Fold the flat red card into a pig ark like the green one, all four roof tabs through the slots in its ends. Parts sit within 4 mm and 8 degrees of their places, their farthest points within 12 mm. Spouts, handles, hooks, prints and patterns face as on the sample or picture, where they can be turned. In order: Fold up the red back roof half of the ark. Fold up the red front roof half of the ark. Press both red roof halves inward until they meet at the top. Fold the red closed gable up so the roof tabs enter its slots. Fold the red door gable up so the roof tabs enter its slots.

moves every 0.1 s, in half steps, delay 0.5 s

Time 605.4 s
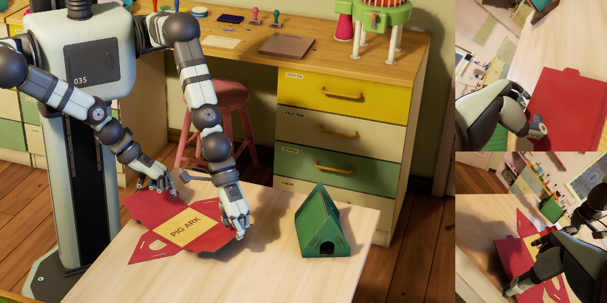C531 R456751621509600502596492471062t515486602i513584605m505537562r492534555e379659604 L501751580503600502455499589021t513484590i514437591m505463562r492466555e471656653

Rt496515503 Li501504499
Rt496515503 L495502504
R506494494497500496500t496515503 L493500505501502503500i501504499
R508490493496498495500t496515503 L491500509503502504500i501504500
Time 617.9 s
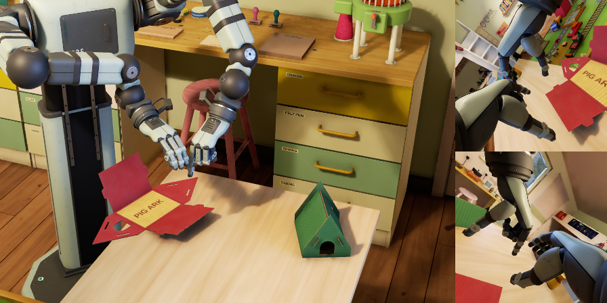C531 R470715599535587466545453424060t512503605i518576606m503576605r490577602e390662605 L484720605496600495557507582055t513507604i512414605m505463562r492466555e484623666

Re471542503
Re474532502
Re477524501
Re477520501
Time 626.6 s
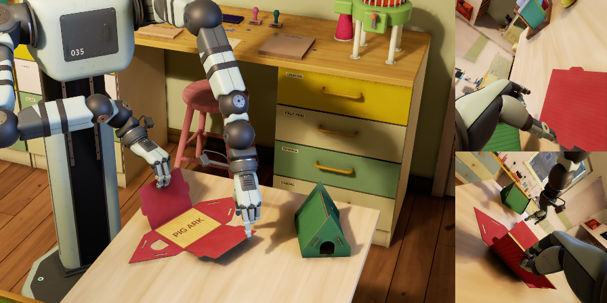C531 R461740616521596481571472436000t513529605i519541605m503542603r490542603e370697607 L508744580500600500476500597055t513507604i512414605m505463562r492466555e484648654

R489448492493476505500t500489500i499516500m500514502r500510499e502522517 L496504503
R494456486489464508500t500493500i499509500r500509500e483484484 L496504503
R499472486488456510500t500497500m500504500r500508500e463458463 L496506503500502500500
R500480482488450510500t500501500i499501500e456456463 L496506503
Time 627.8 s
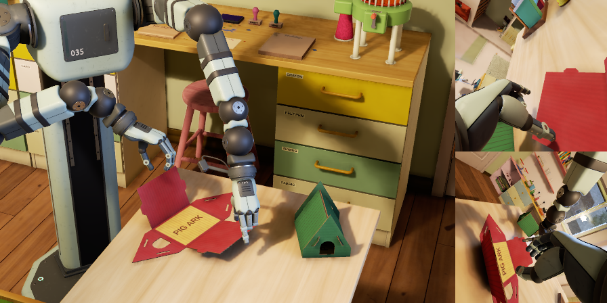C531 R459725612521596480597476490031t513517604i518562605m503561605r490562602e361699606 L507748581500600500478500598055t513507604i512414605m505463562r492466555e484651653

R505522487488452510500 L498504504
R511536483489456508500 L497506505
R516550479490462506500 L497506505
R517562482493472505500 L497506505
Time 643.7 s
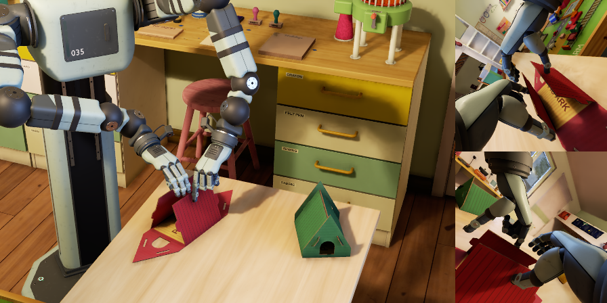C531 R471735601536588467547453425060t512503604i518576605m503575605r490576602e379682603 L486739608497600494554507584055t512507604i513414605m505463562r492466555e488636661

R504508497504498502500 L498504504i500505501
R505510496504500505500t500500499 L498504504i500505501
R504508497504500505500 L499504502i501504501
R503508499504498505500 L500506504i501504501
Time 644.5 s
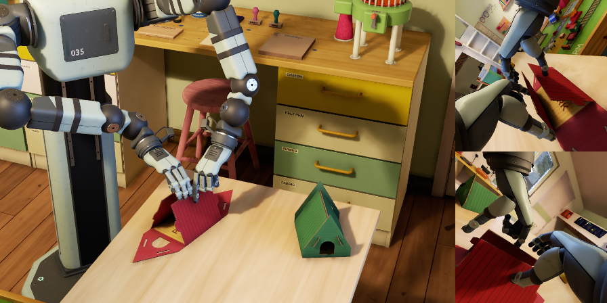C531 R472737600534589470549456424059t513504605i518576605m503575605r490576602e379684603 L486741608497600494554507584053t512507604i512419606m505463562r492466555e489637660

R501510498507498504500t500499500 L499504502
R501510498506498506500 L499504502501498498500
R501510498508496506500 L499504502
R500508500508496506500 L499504502
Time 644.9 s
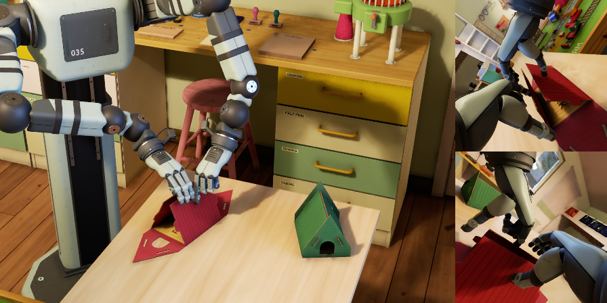C531 R473739600531592475551461423059t513503604i518576605m503575605r490576602e379686604 L486742608497600495553506584051t512507604i513422606m505463562r492466555e489638660

R500510500508498506500 L500506500501500498500
R499510502509498505500t500500501e503516508 L500506500
R497508501509498505500e501514507 L499504502501498498500
R496504503t500501501e500508504 Li500501500
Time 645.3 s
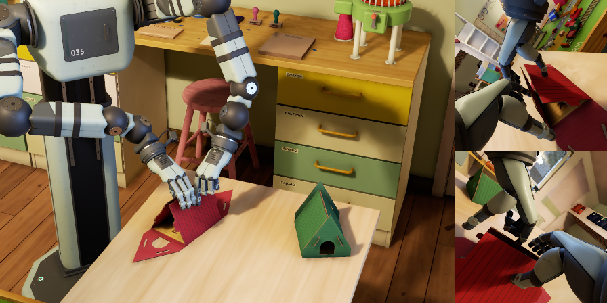C531 R473742599528594480554468422060t513503604i518576605m503575605r490576602e378689605 L486743608497600495553505585051t513507604i513423606m505463562r492466555e489639660

hold
L499500502
Rt500501500
Li501502501
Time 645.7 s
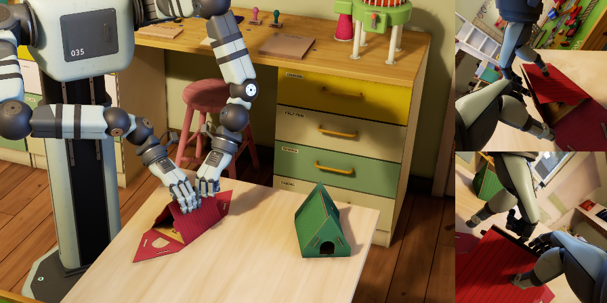C531 R473744599524596487557476421061t513502605i518576605m503575605r490576602e379692606 L486745608498600496552505585051t513507604i513424606m505463562r492466556e488639659

R500500500t500501499
L496500503
R500500500 L496502503
R499500502 Li500501500
R499500502t500502500 Li500499500
hold
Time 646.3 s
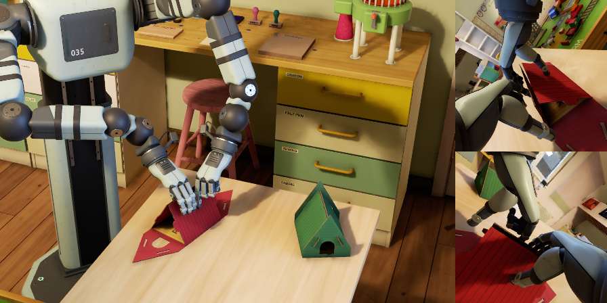C531 R473744599523597489557477421060t513503605i518576605m503575605r490576602e378693607 L487745608499600496552504585051t513507604i513424606m505463562r492466556e488640659

Li500498500
Li500498499
Rt500503500i500498500m500498500r500498500 Li500498499
Rt500502500i500494500m500495500r500495500 Li500498499
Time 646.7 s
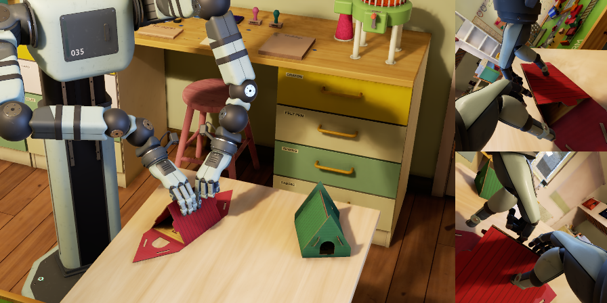C531 R473745599523597489557477421060t513503604i518576605m503575605r490576602e379693607 L486745608499600496552504586050t513507604i513425607m505463562r492466555e488640659

Ri500491500m500491500r500492500 Li500498500
Ri500489500m500490500r500490500
Ri500495500m500495500r500495500
Ri500496500m500495500r500495500
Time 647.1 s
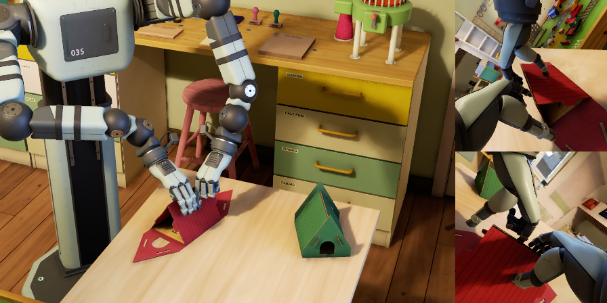C531 R473745599523597489557477421060t512503604i518576605m503575605r490576602e379693607 L486745608499600496552504586051t513507604i513423607m505463562r492466555e488640659

Rt501506501i500499500m501500500r500495500
Rt501510501i500498500
Rt501509500r500499500
Rt501510500i500497500m500498500r500498500
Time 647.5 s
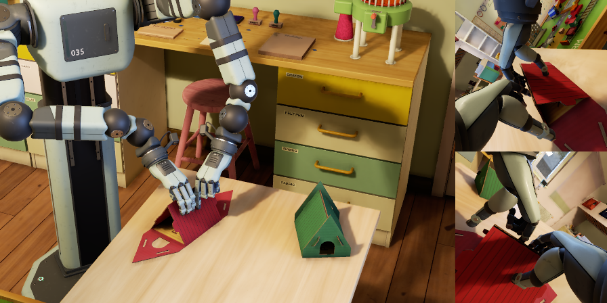C531 R473745599523597489557477421049t512504604i518565605m503566605r490567602e379693607 L486745608499600496552504586052t513507604i513421606m505463562r492466555e488640659

Rr500498499
Rt501509499r500498499
Ri500498499m500498499
Rr500499500 Lt500498500i501501500
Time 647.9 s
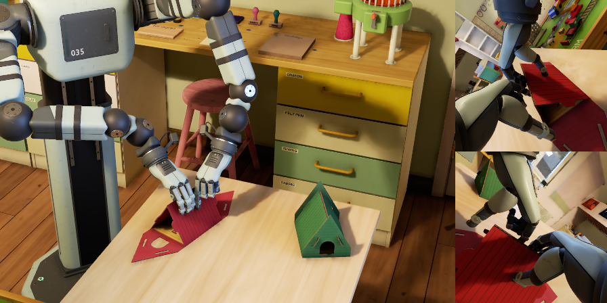C531 R473745599523597489557477421045t512506605i518563605m504565605r489565603e379693607 L486745608499600496552504586052t513507604i513421606m505463562r492466555e488640659

Ri500499500 L504498502t500495499i500502496
Rt500508500 L513496505502498501500t500492495i500505491
Rt500509500i500498500m500497500 L527496514502490501500t500490490i500508488
Ri500497500m500496500 L535494523501480498500t500489488i501508489
Ri500496499 L533496531503466499500t500489490i501509493
Rr501498500 L524498531503452499500t501490494i501509497
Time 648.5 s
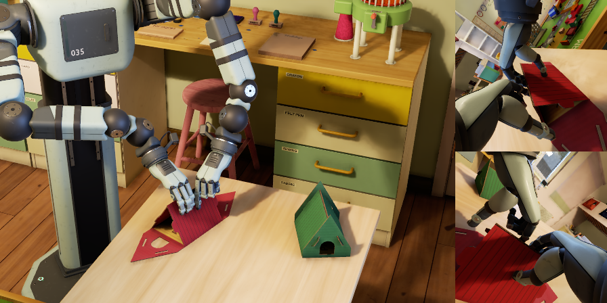C531 R473745599523597489558477421040t513508604i518560605m504563605r489566602e379693607 L486745608499600496552504586051t513506604i512421606m505463562r492466555e488640659

L519500533504446497500t501490498i501505499
Ri500497500 L517500532504444497500t501495499i501504500
L515500535501444498500
L514502537499444497500i500502500
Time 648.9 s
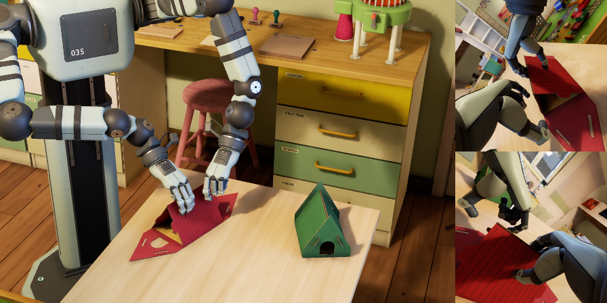C531 R473745599523597489557477421039t513510605i518560605m504563605r489566602e379693607 L493745611499600497542503591032t513492594i513431593m505463562r492466555e491639661

L513504541499446497500
R497500501 L511504540498446499500t500499500
L508508540500444500500t500498500i501504499m500500499r500500499
L506512540500444500500t500500501i500500501m500500501r501500500
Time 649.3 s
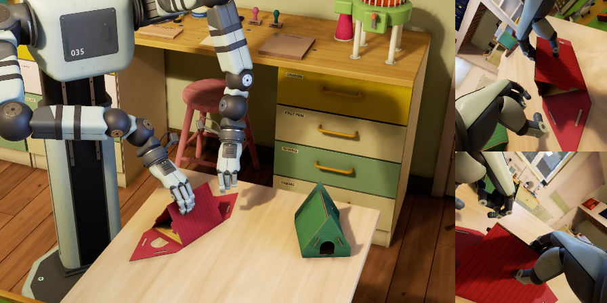C531 R473745599523597489557477421039t513510605i518560605m504563606r490566602e379693607 L497745618500600499503501600019t514483590i514439591m505463562r492466556e490633663

L505516541498444499500t500499500i500499500m500500501r500500501
L505520541498446499500r500500501
L505532534499456497500
L503546524501468498500m500500499
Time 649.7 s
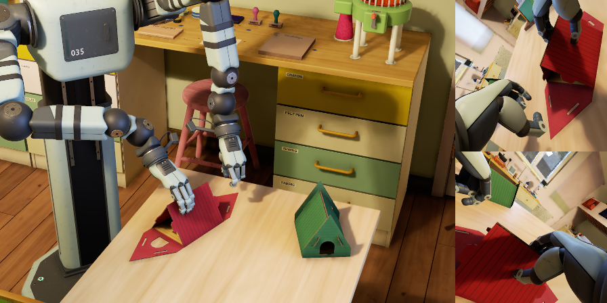C531 R473745599523597489557477421039t513510605i518560605m504563606r490566602e379693607 L501746626500600499463502593017t514482590i514440591m505463562r492466555e487631663

L501544512500482500500t500501500
L500534504
L499518502
hold
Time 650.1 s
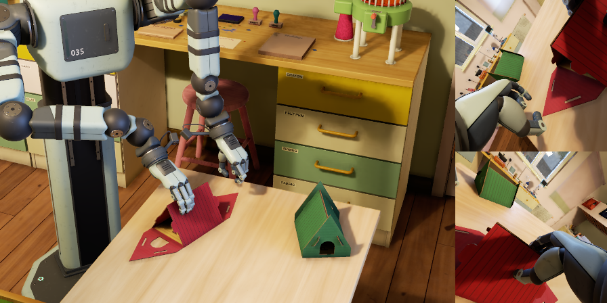C531 R473745599523597489557477421039t513510605i518560605m504563606r490566602e379693607 L502751635501600498430502571016t514481590i514440591m505463563r492466556e483633659

hold
L499498502
Rt498508499m500496499r499498500 L500498500
L504502493500504500500
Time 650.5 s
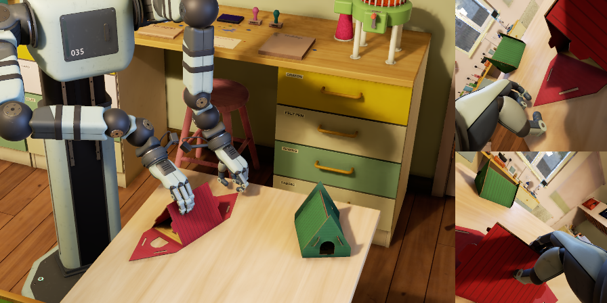C531 R473745599523597489557477421039t513510605i518560605m504563606r490566602e379693607 L502759637501600498422502563017t514481590i514440591m505463562r492466556e481643654

L507506488500508500500
L503504490500508500500
L499500497
hold
hold
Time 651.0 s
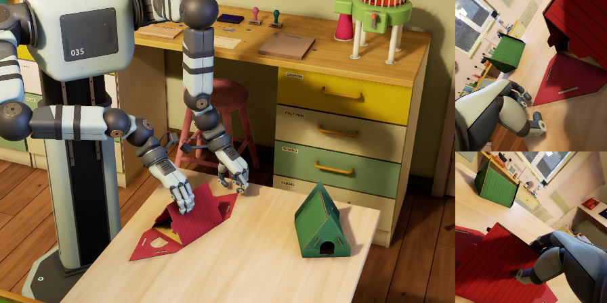C531 R473745599523597489557477421039t513510605i518560605m504563606r489566603e379693607 L502760636501600498423502563017t514481590i514440591m505463562r492466556e481644654

L499500502
L499506502
L499508502
L500508500
L500506500
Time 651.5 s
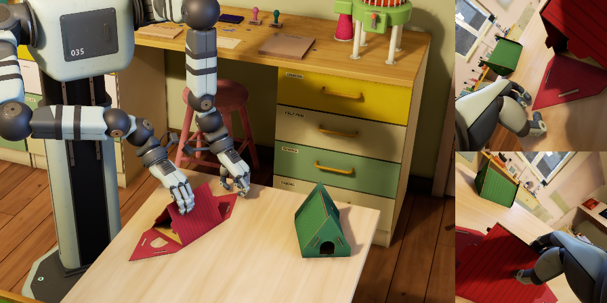C531 R473745599523597489557477421038t512510604i518560605m504563605r489566603e379693607 L503760635501600498426502567017t514481590i514440591m505463562r492466556e482644654

L497504501
L497504501
hold
hold
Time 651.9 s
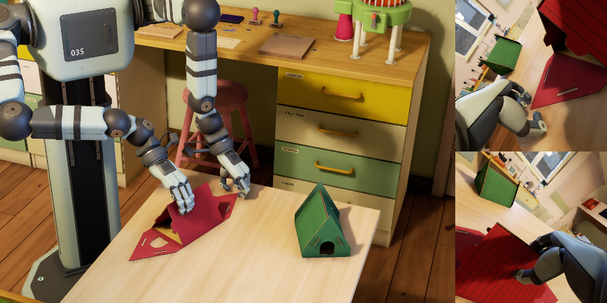C531 R473745599523597489557477421038t512510604i518560605m504563605r489566603e379693607 L503762635501600498425502567017t514481590i514440591m505463562r492466556e482645654

Lt500500501i500500501
Li499500501
hold
hold
L498504504t500497501i500503501
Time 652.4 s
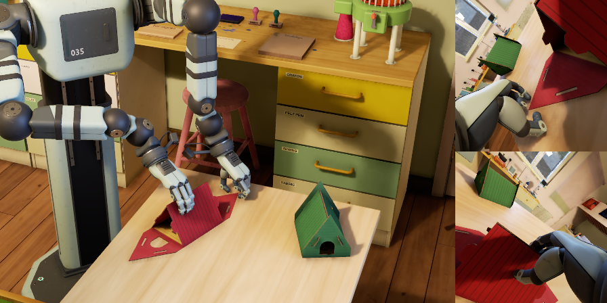C531 R473745599523597489557477421038t512510604i518560605m504563605r489566603e379693607 L503763634501600498425502567017t514481590i514440591m505463562r492466556e483647654

Lt501495500i501505500
hold
Li501505500
Li499500500
L497504501t500498501
Lt500498501
Lt500497501i500499501
hold
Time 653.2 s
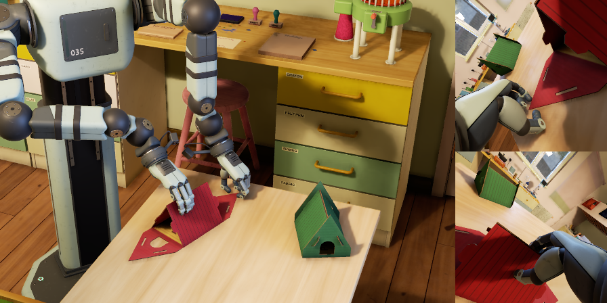C531 R473745599523597489557477421038t512510604i518560605m504563605r489566603e379693607 L503763635501600498425502567011t514478590i515444591m505463562r492466556e483647654

Lt501497501
hold
Lt500498500
Lt500498500
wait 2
Lt500502500i500501500r500500499
Lt500499499i500503499m500500499r500500498
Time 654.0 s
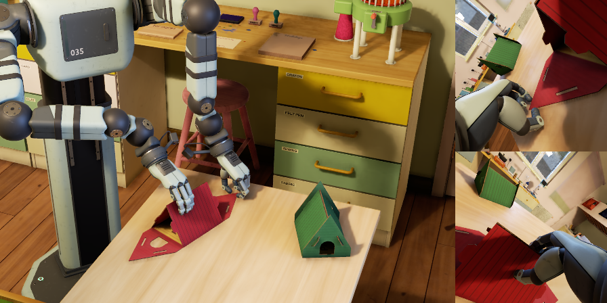C531 R473745599523597489557477421038t512510604i518560605m504563605r489566603e379693607 L503763635501600498425502567006t514473590i515444591m505463562r492466556e483647654

Rt500507500r501497499 Lt501497498i501505498m500500497r500500497
L497500501t501496498
L497498501501500498500i501505499m500500497r500500498
L497492501m500500497r500500498
L497486501t500497499i500503499r500500498
L496480498i500503499m500500497r500500498
L495476497t501497499r500500498
L493470496498500504500m500500498r500500498
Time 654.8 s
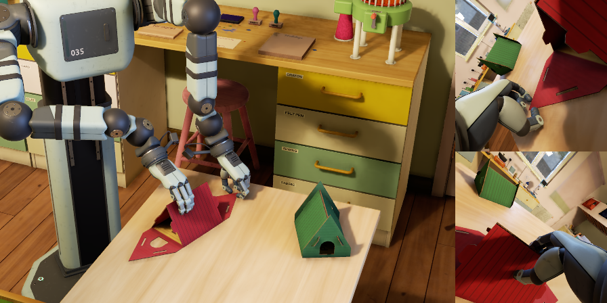C531 R473745599523597489557477421038t512510605i518559605m504563605r490565602e379693607 L503763635501600498425502567006t514473589i515445590m505463559r492466553e483647654

Rt501508499r500499500 L490464493491500509500m500500498r500500498
L489460492484500514500t501496498i501504498r500499498
L488460489482500517500m500499498
L485464485481500519500t501495499i501506498
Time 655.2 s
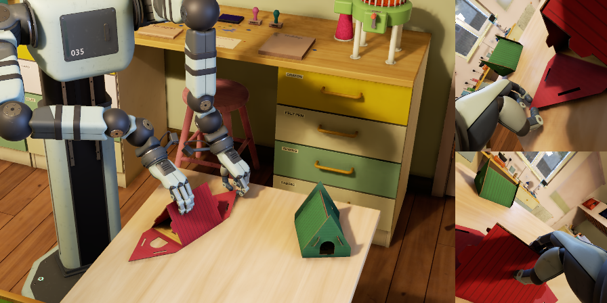C531 R473745599523597489557477421038t512510605i518559605m504563605r490565602e379693607 L503760635502600499425502567005t514472589i515446591m505463556r492466551e482645654

L485466485479500518500r500499499
L483468484479500518500t500497500
L486474488483500516500t499502502i499499503m500501510r500501508
L492486494t500500502i500501503
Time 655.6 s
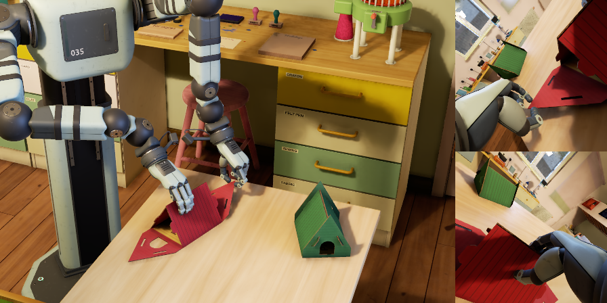C531 R473745599523597489557477421038t512510604i518559605m504563605r490565602e378693607 L502752633495599491425502566004t514472589i515447591m505463554r492466548e484637658

L496496498496500503500t500498502i500502502
Li501505500
Lt500496500i501505499
R497498501 L497498501t500500499i500501499
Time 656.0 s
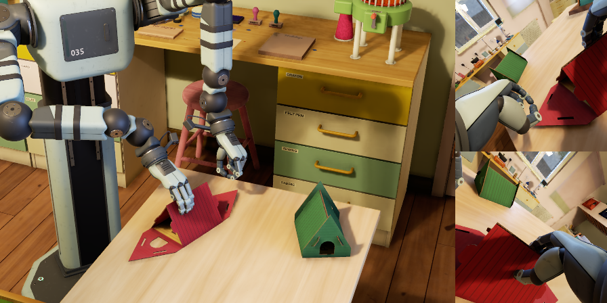C531 R473745599523597489557477421038t512510604i518559605m504563605r490565602e379693607 L498745629481595477425502566000t515467588i516452589m505463553r492465547e491632665

L496494498497500501500t500497498i500503498m500500499r500500499
L495490497495500504500i500502499m500500497r500500497
L495490497495500504500t501495498i501505498
L492488494494500506500t500498499i500502499m500500497
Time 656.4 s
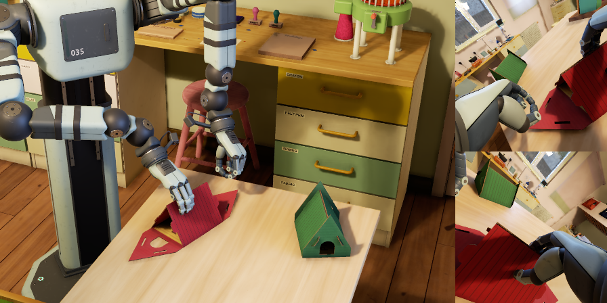C531 R473745599523597489557477421038t512510604i518559605m504563605r490565602e379693607 L497744628479594474425502566000t515466591i516454592m505464562r492466555e494631667

L485484485487500511500m500500497r500500498
L479482480480500517500r500500498
L476484476479500518500r500499498
L478486477483500516500
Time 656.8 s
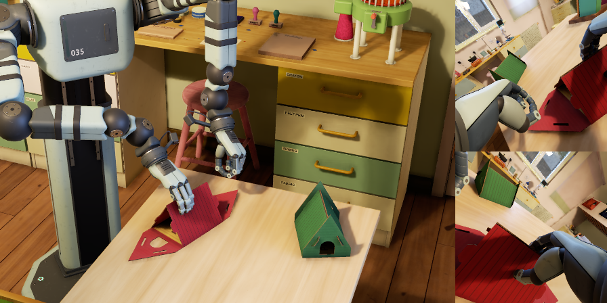C531 R473745599523597489557477421038t513510604i518559605m504563605r490565602e378693607 L497743627477593472425502566000t515465590i516455591m505463561r492466554e494631668

L487492486488500510500
L493496496
hold
hold
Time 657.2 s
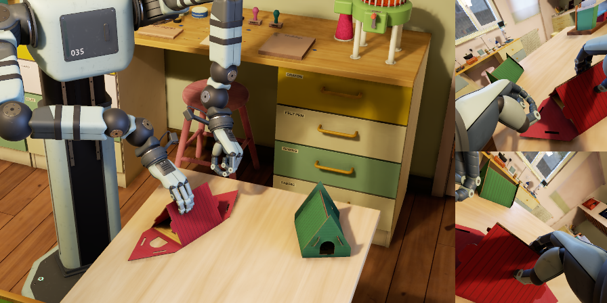C531 R473745599523597489557477421038t513510604i518559605m504563605r490565602e378693607 L493740624469587463425502566000t514465590i516456591m505463557r492466551e498631671

hold
L506492510
L515484519t500501500i500499500m500500501r500500501
L524482531503500499500t500508502i499492501m500500502r500501503
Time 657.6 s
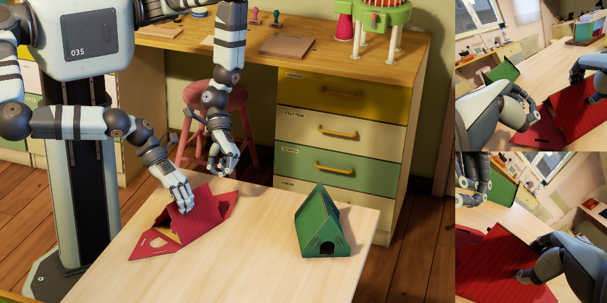C531 R473745599523597489557477421038t513510604i518559605m504563605r490565602e378693607 L491738621464583457425502566000t514465590i516456591m505463557r492465550e501634672

Rt500509500i499496499m500495499r499499500 L529486536505500496500t499514500i498486500m500501503r500501504
L528496533512500490500t499515500i498486500m500501503r500501504
L523506526518500483500m500500503
L515512519522502480500
L510512515522502480500
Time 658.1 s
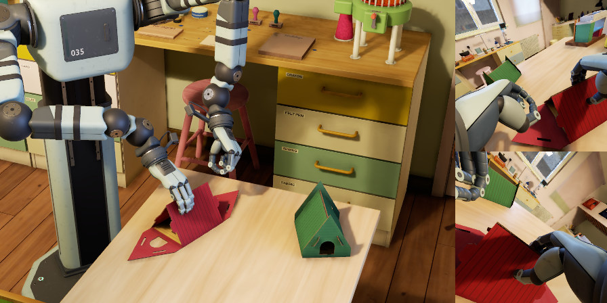C531 R473745599523597489557477421038t513510604i518559605m504563605r490565602e378693607 L493737623464583457425502566000t514465590i516455591m505463557r492465551e502632675

L510514512523500478500
R499500502 L508516511523500478500
L507520508522500480500
L507524508522500480500
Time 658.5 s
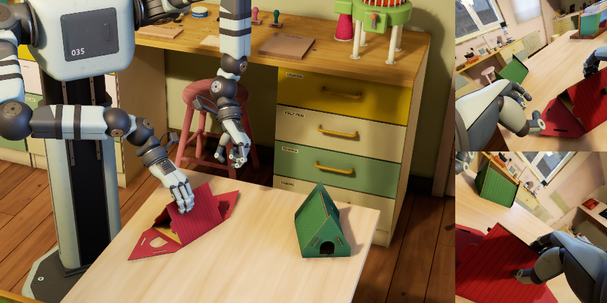C531 R473745599523597489557477421037t513511605i517559605m503562605r489565602e378693607 L499736629470588464425502566015t513480590i514441591m505464561r492466555e501628677

L505530507522502480500
L503538506522502480500
L501546503515500485500
L499552502508500493500
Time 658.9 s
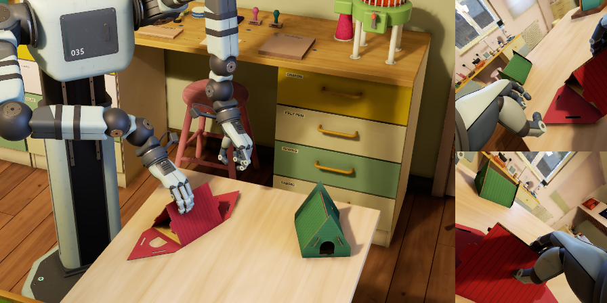C531 R473745599523597489557477421037t513511605i517559605m503562605r489565602e379693607 L502740632484596479426502567017t513482590i514439591m505464562r492466555e491626668

Rt499509499 L499546502
L501532503
L499516502
hold
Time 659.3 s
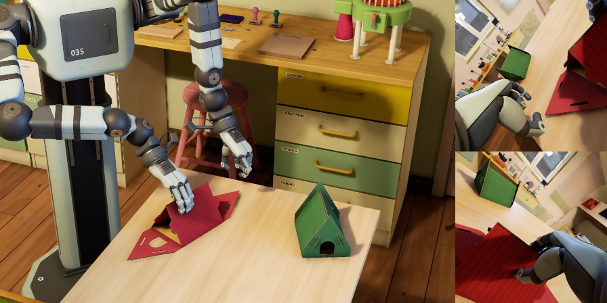C531 R473745599523597489557477421037t513511605i517559605m503562605r489565602e379693607 L504747634498600495426502568017t513482590i514439591m505464562r492466555e481631659

hold
hold
L497504501
L496514500501502498500
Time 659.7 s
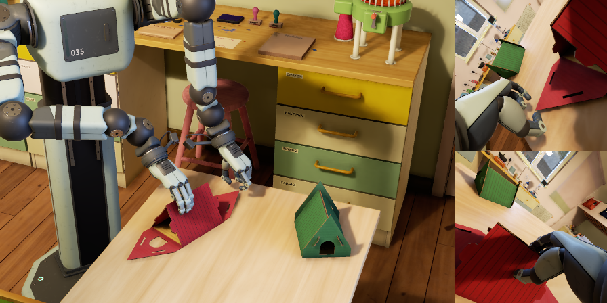C531 R473745599523597489557477421037t512511605i517559605m503562605r489565602e379693607 L504756634501600499426501568017t513482590i514439591m505464562r492466555e480640654

L496518500
L497512501500502500500
L500506500
L499506502
hold
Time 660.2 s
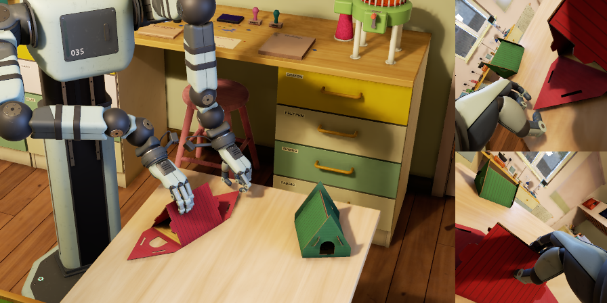C531 R473745599523597489557477421037t512511605i517559605m503562605r489565602e379693607 L504758634501600499426501568017t513482590i514439591m505464562r492466555e480641654

L499502502
L500502500
hold
hold
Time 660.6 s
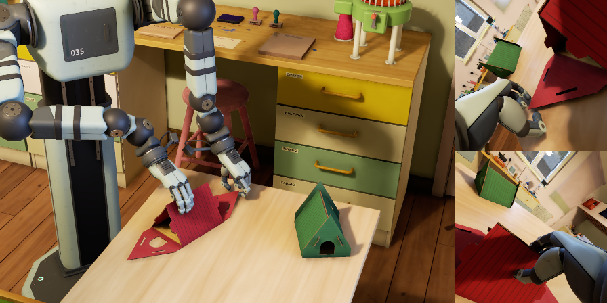C531 R473745599523597489557477421037t512511605i517559605m503562605r489565602e379693607 L504761634501600499427502569017t513482590i514439591m505464562r492466555e480644653

hold
hold
Rt498508499i501496499r501499500 L499500502
L499502502
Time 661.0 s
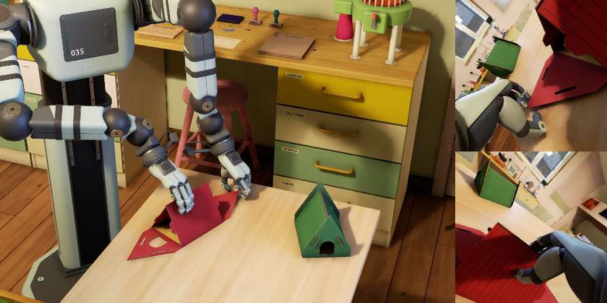C531 R473745599523597489557477421037t512511605i517559605m503562605r489565602e379693607 L504762634501600499427501569017t513482590i514439591m505464562r492466555e480645653

L499504502
L497504501
L497504501
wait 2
Lt501499501i500501501
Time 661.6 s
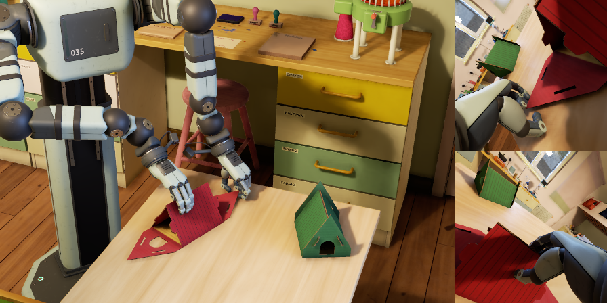C531 R473745599523597489557477421037t512511605i518559605m503562605r489565602e379693607 L504762634501600499427501569017t513482590i514439591m505464562r492466555e480646653

Lt501495501i500504501
Lt501495500
Li501505500
Li500505500
hold
Lt500498500i500499500
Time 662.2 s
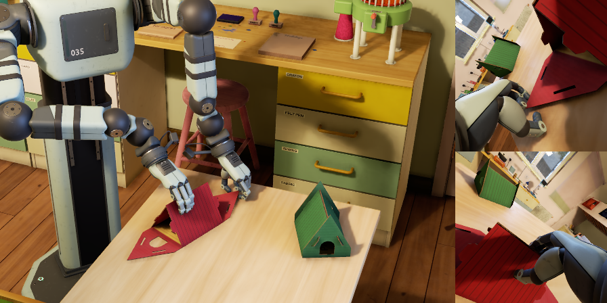C531 R473745599523597489557477421037t512511605i518559605m503562605r490565602e379693607 L504763634501600499427502569017t514481590i514440591m505464562r492466555e480646653

Lt500498500
Rt500509499 Lt500497500
L499502502
Lt500497501
